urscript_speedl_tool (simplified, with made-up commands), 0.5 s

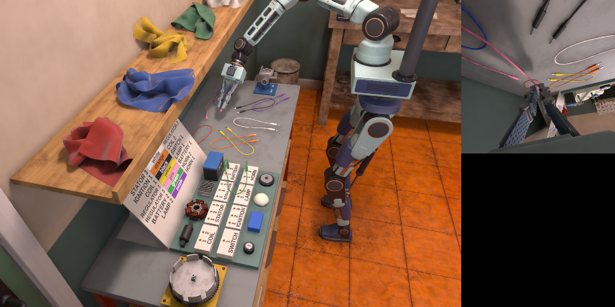R -66 847 1302, -36 67 -65, 90 6 -44, 8. Base. Camera 1721, -2 66 75, 100 3 0

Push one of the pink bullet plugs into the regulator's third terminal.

speedl(in_tool([-0.139, 0.175, -0.122, 0.30, 0.66, -0.18]), a=5)
rq_move(255)
set_base([0.000, 0.000, 0.000])
